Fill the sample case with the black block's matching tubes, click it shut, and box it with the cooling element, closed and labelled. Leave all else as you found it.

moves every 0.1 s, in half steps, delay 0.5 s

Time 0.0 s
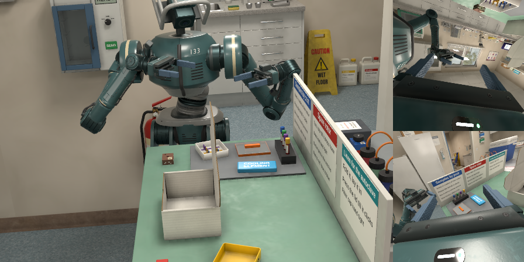C522 R477630718588507453452502412110e380684749 L528652745408506460540497408110e566706815

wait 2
B500497502
B500494505
B500492508
B499490510
B499487512
B499484515
B500482517
B500480519
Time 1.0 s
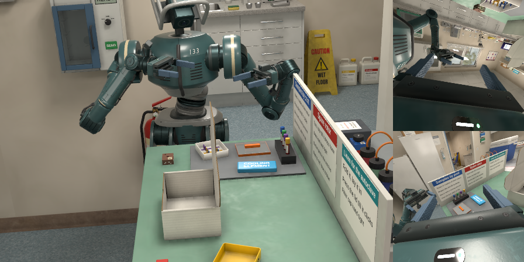C522 R477630719588507454453502412110e380684748 L527652746409506459541497409110e565706816

B499478521
B499475523
B499473525
B500472527
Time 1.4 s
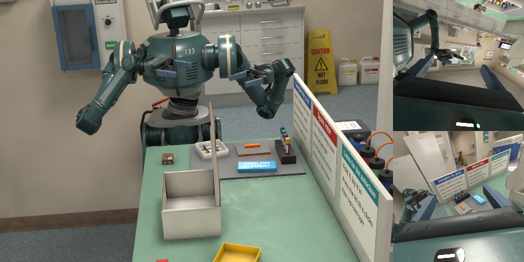C522 R475630720590507457457502410110e377684746 L523652749411506456544497410110e559706820

B500470529
B499468530
B499466531
B499465532
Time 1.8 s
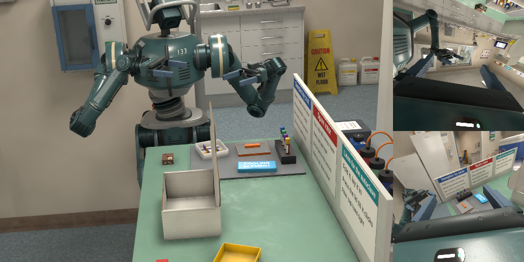C522 R471630721593507463463502407110e371684740 L517652753414506450550497414110e549706826

B499464534
B499464535
B500463536
B500461536
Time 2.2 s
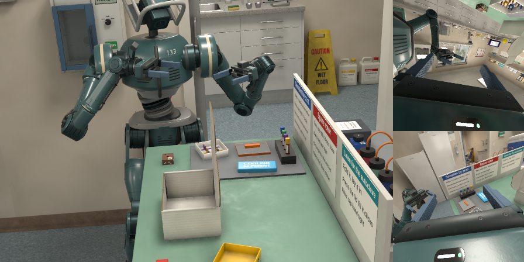C522 R466630722596507472472502404110e365684733 L509652758419506442558497418110e535706834

B499461536
B499461537
B500461537
B500460537
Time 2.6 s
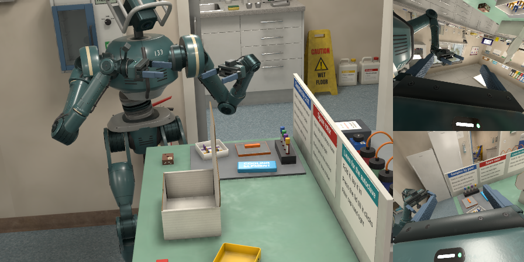C522 R459630723598507482482502402110e358684723 L499652764425506434566497425110e517706841

B499460537
B499461537
B499462536
B500463536
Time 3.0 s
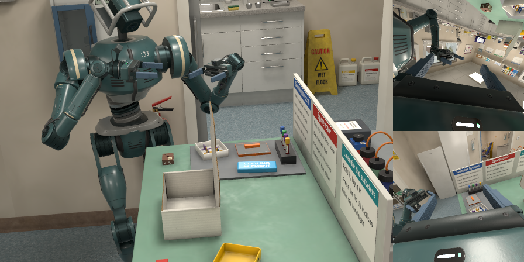C522 R453630723600507493493502400110e352684712 L487652768433506426574497433110e496706847

B500463535
B499464534
B499465532
B499467531
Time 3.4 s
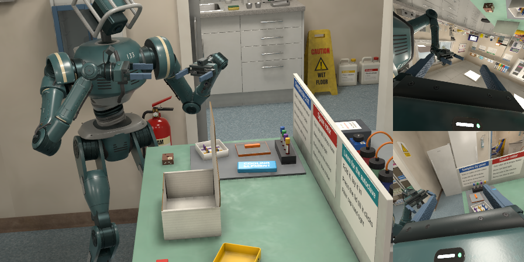C522 R446630722600507505504502400110e347684700 L475652771442506419581497442110e475706850

B499468530
B500470529
B500472527
B499474525
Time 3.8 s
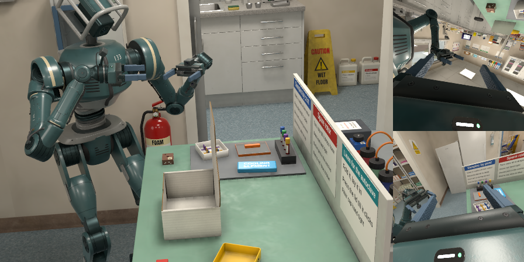C522 R439630721599507515515502401110e344684688 L463652772451506413587497451110e455706852

B499475523
B499477521
B499480518
B500483516
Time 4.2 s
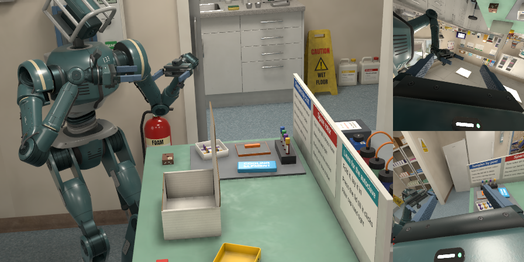C522 R434630719597507524524502403110e342684678 L453652773459506409591497459110e437706851

B500485515
B499487513
B499489510
B500492507
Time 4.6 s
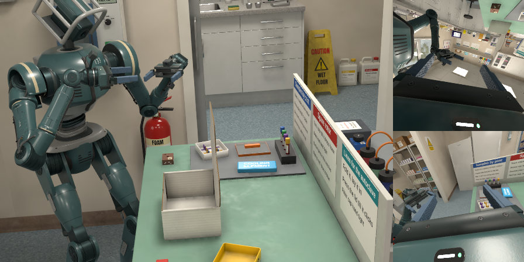C522 R430630718595507531531502405110e341684669 L446652772466506406594497465110e423706849

B500495505
hold
B501498500
B503496500
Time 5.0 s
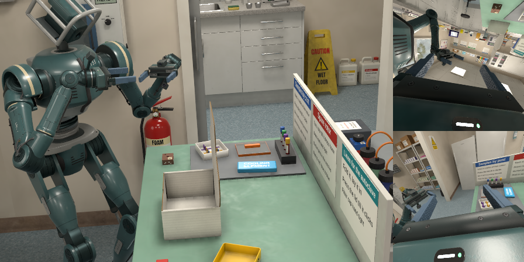C522 R428630717594507535535502406110e341684664 L441652772470506405595497469110e415706847

B506493501
B509489502
B512485503
B515481503
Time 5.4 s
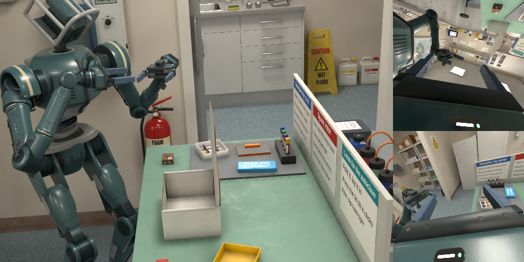C522 R428630716593507536536502407110e341684662 L440652772471506405596497471110e412706847

B517478503
B520475504
B522472504
B524470504
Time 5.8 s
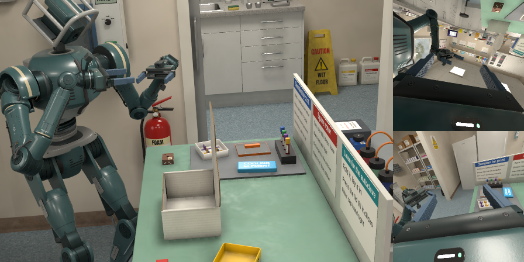C522 R427630712593507536536502407110e341684659 L440652768471506404596497471110e412706843

B526468505
B527466506
B528464506
B529463505
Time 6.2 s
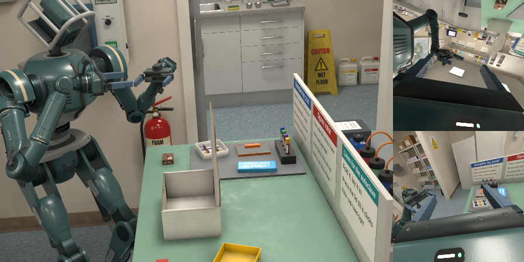C522 R427630700593507537537502407110e341684647 L439652756472506404596497472110e410706832

B530463505
B531463506
B531462506
B530463506
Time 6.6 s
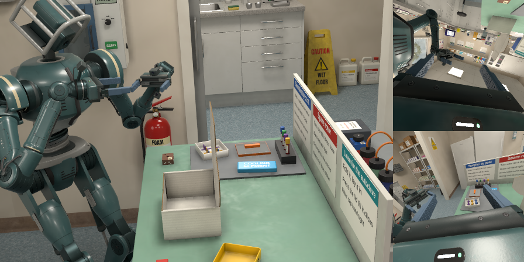C522 R427630683592507539539502408110e342684629 L437652738474506404596497473110e407706815

B529463506
B528465505
B527466505
B526468505
